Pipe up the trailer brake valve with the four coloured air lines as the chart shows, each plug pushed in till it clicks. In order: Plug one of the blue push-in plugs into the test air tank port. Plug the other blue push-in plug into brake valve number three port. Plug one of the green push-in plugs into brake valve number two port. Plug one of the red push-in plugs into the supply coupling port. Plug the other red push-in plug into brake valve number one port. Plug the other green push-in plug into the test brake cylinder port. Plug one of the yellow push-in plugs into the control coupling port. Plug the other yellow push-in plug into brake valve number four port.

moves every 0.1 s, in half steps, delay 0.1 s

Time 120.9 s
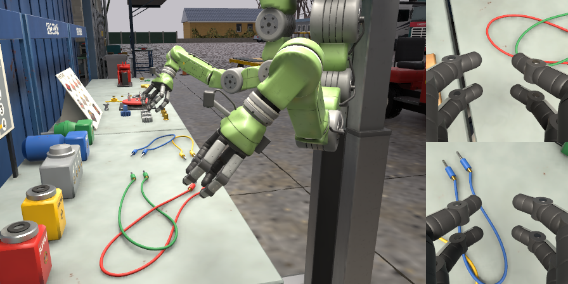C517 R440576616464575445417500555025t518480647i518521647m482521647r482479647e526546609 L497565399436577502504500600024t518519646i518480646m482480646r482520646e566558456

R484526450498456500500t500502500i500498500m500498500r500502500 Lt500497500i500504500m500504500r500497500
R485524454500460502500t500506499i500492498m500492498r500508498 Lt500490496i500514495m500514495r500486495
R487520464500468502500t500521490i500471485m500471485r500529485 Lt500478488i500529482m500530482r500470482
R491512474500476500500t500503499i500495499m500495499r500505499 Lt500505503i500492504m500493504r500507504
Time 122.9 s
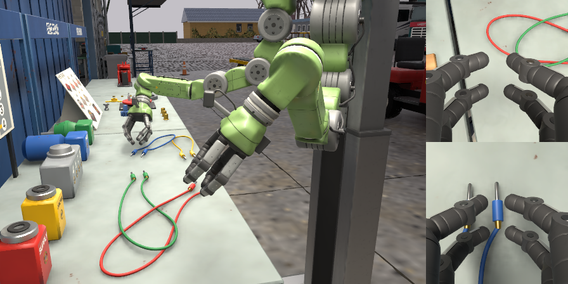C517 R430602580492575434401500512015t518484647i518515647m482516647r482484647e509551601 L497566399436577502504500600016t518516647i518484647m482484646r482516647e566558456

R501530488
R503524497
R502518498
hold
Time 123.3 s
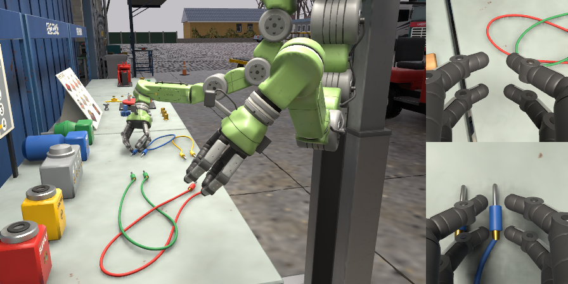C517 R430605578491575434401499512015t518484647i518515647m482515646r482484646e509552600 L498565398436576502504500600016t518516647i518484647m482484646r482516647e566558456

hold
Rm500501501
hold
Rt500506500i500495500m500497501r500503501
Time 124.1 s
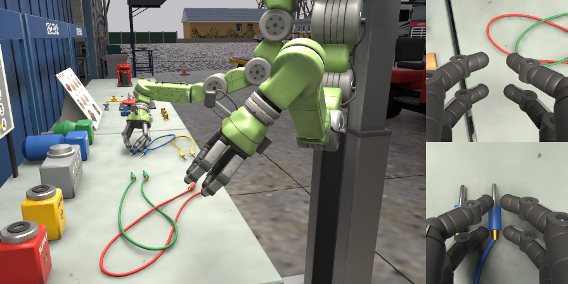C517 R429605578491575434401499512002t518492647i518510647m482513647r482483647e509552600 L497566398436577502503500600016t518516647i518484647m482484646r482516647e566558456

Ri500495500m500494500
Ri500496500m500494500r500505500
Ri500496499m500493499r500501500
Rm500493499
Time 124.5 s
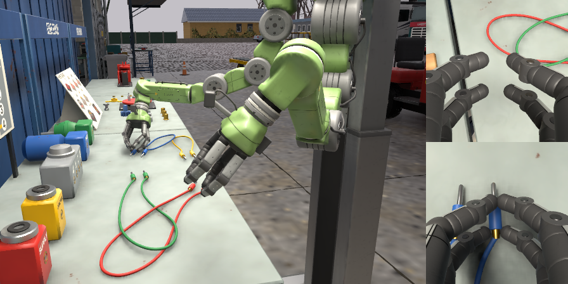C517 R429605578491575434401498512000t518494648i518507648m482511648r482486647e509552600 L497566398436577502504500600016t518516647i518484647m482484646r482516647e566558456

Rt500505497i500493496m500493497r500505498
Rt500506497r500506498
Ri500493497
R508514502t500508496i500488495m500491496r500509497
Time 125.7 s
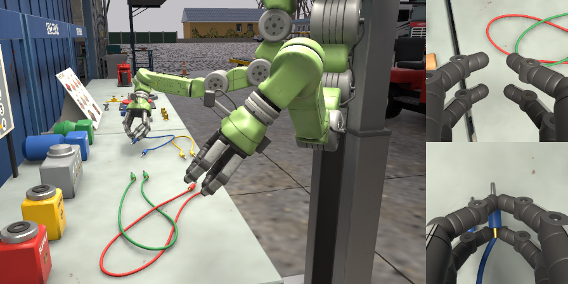C517 R430592578492575434401500512000t518496647i518507647m482507646r482488646e510548600 L497565399436577502503500600016t518516647i518484647m482484646r482516647e566558456

Rt500515492i500477488m500480490r500519491
Rt500516491i500475486m500479488r500521490
Rt500517491i500474486m500478488r500522490
R504498501t500518490i500473485m500476487r500523489
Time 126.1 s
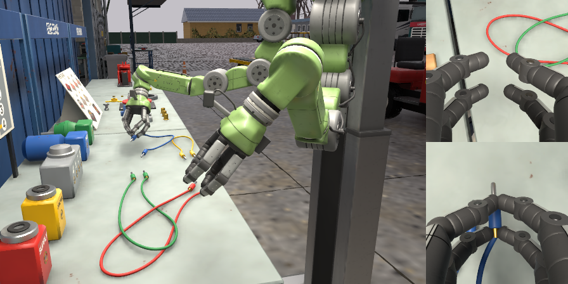C517 R430591578492575434401500512000t518496647i518506647m482507646r482488646e510547600 L497565399436577502504500600016t518516647i518484647m482484646r482516647e566558456

Rt500519489i500472484m500475486r500524488
R502498500500504500500i500471483m500474485r500525487
R498496500500514500500t500520488i500470482m500473484r500526486
R497494497500526500500t500521488i500469481m500472483r500527485
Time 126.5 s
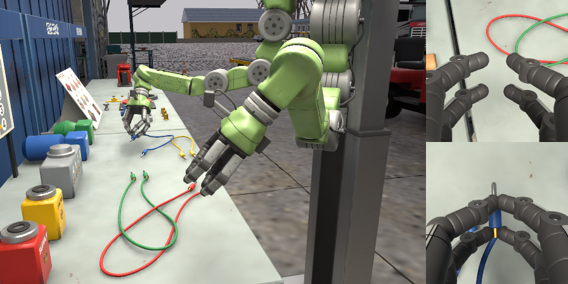C517 R430590578489575434401500517000t518497647i518506647m482507646r482489646e511548599 L497565399436577502504500600016t518516647i518484647m482484646r482516647e566558456

R497492495500538502500t500522487i500468480m500471482r500528484
R495490495498544502500t500522486i500467478m500470481r500529483
R493492494498546502500t500523485i500466477m500469480r500530482
R493492492500546502500t500524485i500465476m500468479r500531481
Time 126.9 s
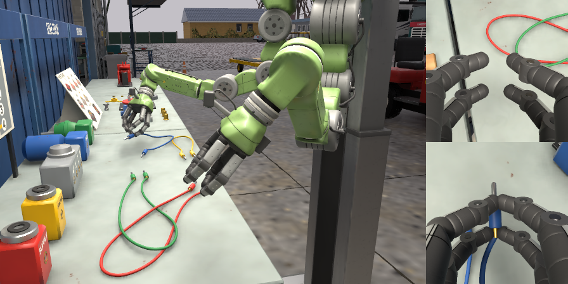C517 R427589577469574440411500546000t518497646i518506647m482507646r482489646e521554596 L497565399436577502504500600016t518516647i518484647m482484646r482516647e566558456

R493492492500546502500i500464475m500467478r500532480
R493492494498546502500t500525484i500463474m500466477r500533479
R493492494498546502500t500526483i500462473m500465476r500534478
R492492492500546502500i500461472m500464475r500535477
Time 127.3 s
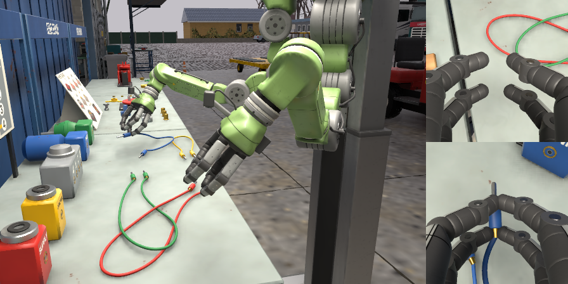C517 R425587576449573455433500574000t518497646i518506647m482507646r482489646e531558591 L497565399436577502504500600016t518516647i518484647m482484646r482516647e566558456

R492492492500546502500t500527482i500460471m500463474r500536476
R486498491500546502500t500528481i500460470m500463473r500537475
R473506490500546502500i500459469m500462472r500538475
R464516488498542502500t500529479i500458467m500461470r500539473
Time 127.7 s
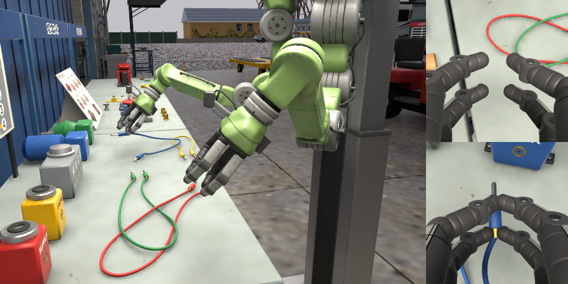C517 R421587574436573475463499593000t518497646i518506647m482507646r482489646e536560587 L497565398436577502503500600016t518516647i518484647m482484646r482516647e566558456

R455526488498532500500t500530479i500457466m500460469r500540472
R455528490500522500500t500530478i500456465m500459468r500541471
R464522494502512500500t500531478i500456464m500459467r500541470
R480514498500506500500t500531477i500455463m500458466r500542469
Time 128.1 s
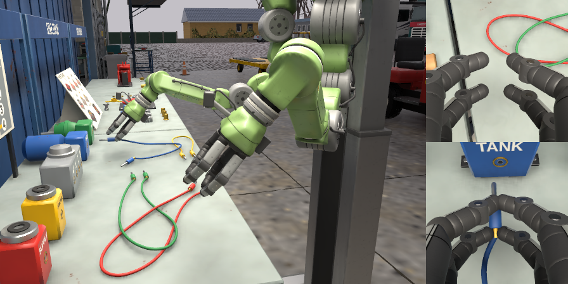C517 R411592572433572486480500598000t518497646i518506647m482507646r482489646e530559585 L497566398436577502504500600016t518516647i518484647m482484646r482516647e566558456

R494506501t500532476i500454462m500457465r500543468
Rt500533475i500453460m500456463r500544466
Ri500453459
Rt500534474i500452458m500455461r500545464
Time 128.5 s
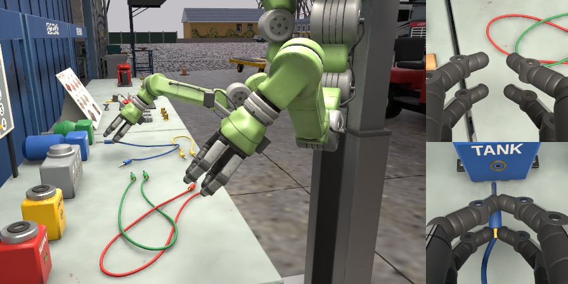C517 R410593572432572487481500598000t518498646i518506647m482507646r482489646e529559584 L497565398436577502503500600016t518516647i518484647m482484646r482516647e566558456

Rt500534473i500452456m500454460r500546463
R498502502t500535472i500451455m500454459r500547462e496488499
R491504502i500450454m500453458r500547461e490486500
R485504501t500536471i500450453m500453457r500548460e484492499
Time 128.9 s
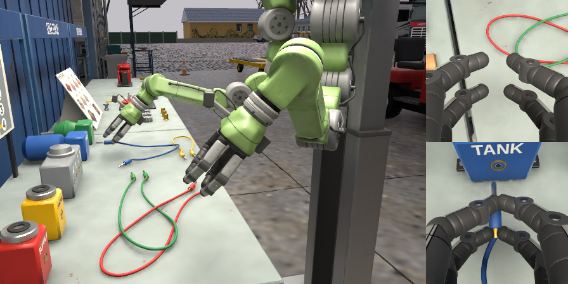C517 R409594572432572487481500598000t518498646i518506647m482507646r482489646e528557584 L497565398436577502504500600016t518516647i518484647m482484646r482516647e566557456

R483506502500502498500t500536470i500449451m500452455r500548458e480496498
R481506502t500537469i500449450m500451454r500549457
R481504502i500448449m500451453r500549456
R482504500t500537468i500448448m500450452r500550455
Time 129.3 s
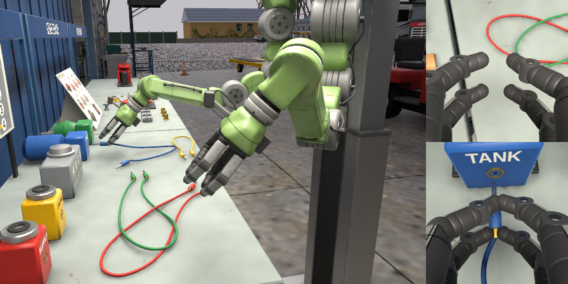C517 R404595572433573487482500598000t518498646i518506647m482507646r482489645e523556584 L497566398436577502504500600016t518516647i518484647m482484646r482516647e566557456

R482500498t500538467i500447446m500450450r500551453
R482498498i500447445m500450449
R486498499t500539466i500447444m500449448r500551451
R492500498t500539465i500446442m500449446r500552450
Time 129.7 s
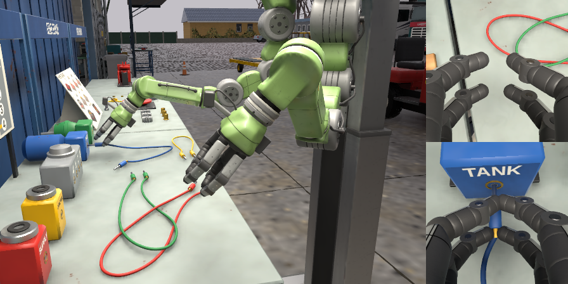C517 R400596571433573487482500598000t518498645i518507647m482507646r482489645e519555584 L497565399436577502504500600016t518516647i518484647m482484646r482516647e566557456

R498498500t500539464i500446441m500448445r500552449
hold
hold
R500498500498500510500t500539465
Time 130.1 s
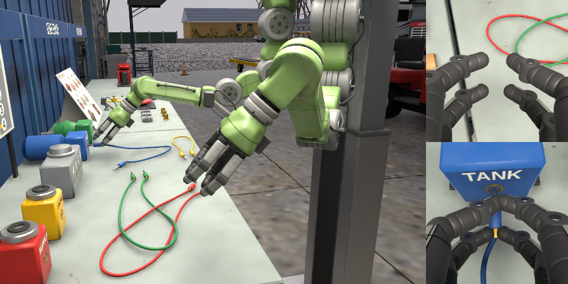C517 R400596571433573487482500598000t518499645i518507647m482507646r482489645e519555584 L497565399436577502504500600016t518516647i518484647m482484646r482516647e566557456

R498498500496500520500
R496498499494500527500
R494498499493500531500
R492496498493500533500
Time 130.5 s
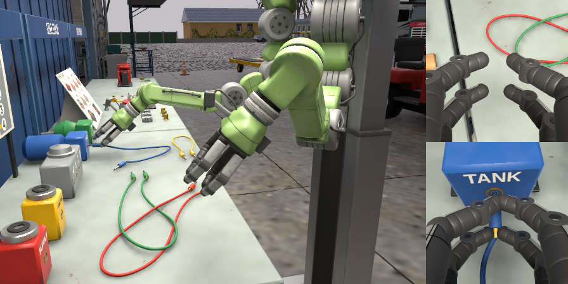C517 R399596571421560485482501598000t518499645i518507647m482507646r482489645e526560584 L497565399436577502504500600016t518516647i518484647m482484646r482516647e566557456

R488496499493500533500
R484498499495500522500
R474496496m500448445
R462494494
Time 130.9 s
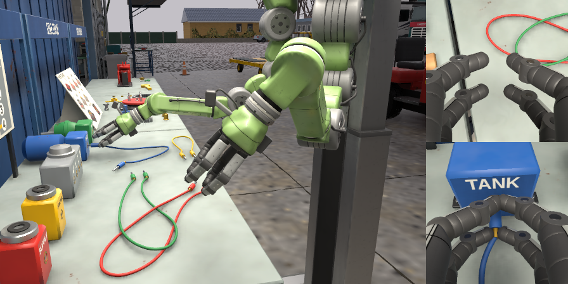C517 R399596571414549484482501598000t518499645i518507647m482507646r482489645e529563585 L498565399436576502504500600016t518516647i518484647m482484646r482516647e566557456

R457494493
R469496493
hold
R490496498
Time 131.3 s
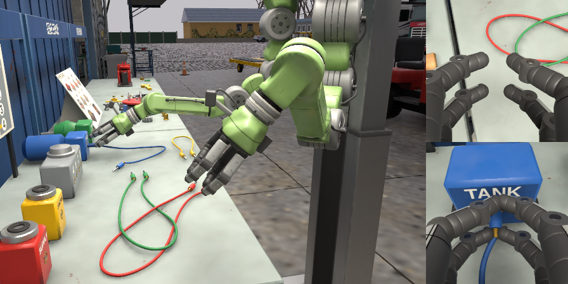C517 R396595571414549484482501598000t518499645i518507647m482507646r482489645e526562584 L498565399436576502504500600016t518516647i518484647m482484646r482516647e566557456

R498496500
R500496500
hold
hold
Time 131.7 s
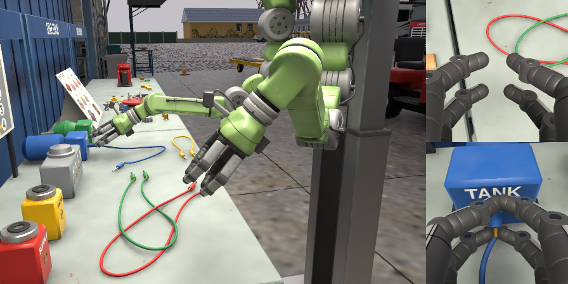C517 R396595571414548484482501598000t518499645i518507647m482507646r482489645e527563584 L497566398436577502503500600016t518516647i518484647m482484646r482516647e566557456

hold
R502498500500500500500
hold
hold
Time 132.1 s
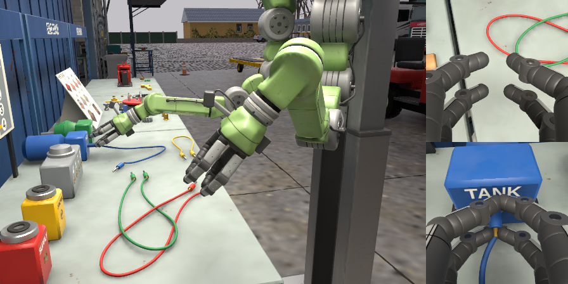C517 R396595571414548484482501598000t518499645i518507647m482507646r482489645e527563584 L497565398436577502503500600016t518516647i518484647m482484646r482516647e566557456

hold
R502498500500500500500
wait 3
Rt500538467i500446443m500449447r500552451
Rt500527479i500456463m500458466r500542468
Rt500504496i500484490m500485491r500517492
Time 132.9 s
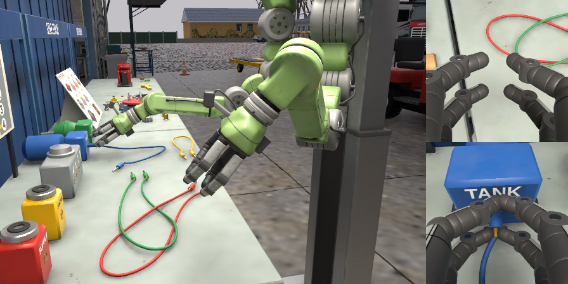C517 R396595571414549484482501598000t518498645i518507647m482507646r482489645e527563584 L497565399436577502504500600016t518516647i518484647m482484646r482516647e566557456

Rt500487501i500507499m500507500r500497500
Rt500488502i500510501m500510501r500495502
Rm500510501r500494501
Rt500496501i500506501m500506501r500496501
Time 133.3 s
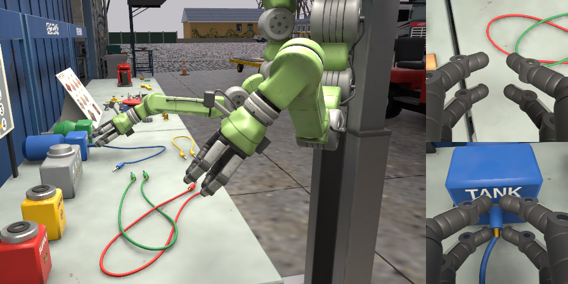C517 R396595570414549484482501598012t518485647i518514647m482515646r482485646e527563584 L497566398436577502504500600016t518516647i518484647m482484646r482516647e566557456

Rm500501500r500499500
Rm500499500
hold
R503494503
R511474505
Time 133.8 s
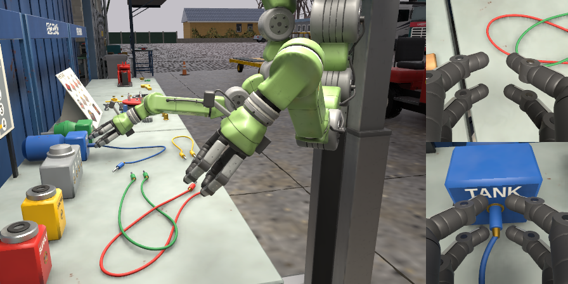C517 R396595570414549484482501598016t518484647i518516647m482517646r482484646e527563584 L497565398436577502504500600016t518516647i518484647m482484646r482516647e566557456

R525454506501500494500
R551438511504498482500
R573432514505494477500
R582444510507480479500
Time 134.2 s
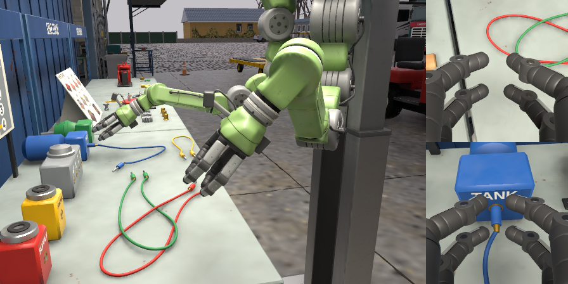C517 R404585572418556484481500598016t518484647i518516647m482516646r482484646e533560585 L497566398436577502504500600016t518516647i518484647m482484646r482516647e566557456

R578464500508466481500
R565482492507456485500
R552494487505452489500
R546498485504452493500
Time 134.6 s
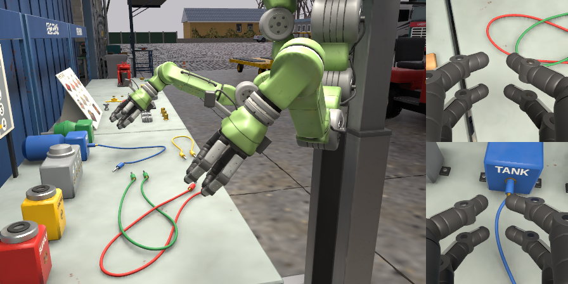C517 R420578571432566468456498590016t518484647i518516647m482516646r482484646e537557588 L497565398436577502504500600016t518516647i518484647m482484646r482516647e566557456

R544500485504452493500
R545500483504452493500
R543500483504452493500
R540500484503454495500
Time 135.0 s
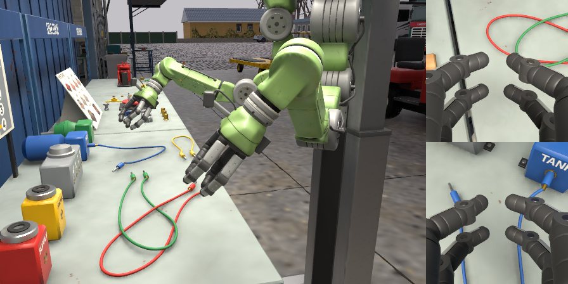C517 R430579566450570449428498569016t518484647i518516647m482516646r482484646e535555589 L497566399436577502504500600016t518516647i518484647m482484646r482516647e566557456

R536500487503458495500
R529500490503466495500
R520500492503476497500
R513500497500488498500
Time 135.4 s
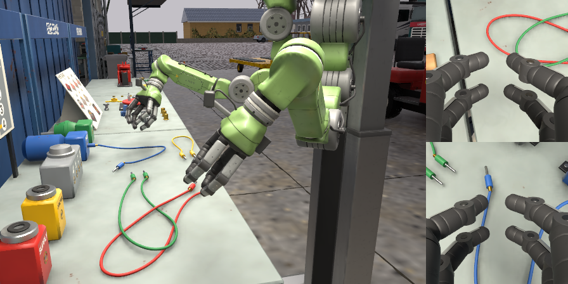C517 R437579563468573440412499547016t518484647i518516647m482516646r482484646e531552590 L497566399436577502504500600016t518516647i518484647m482484646r482516647e566557456

hold
hold
hold
R493510486500498500500
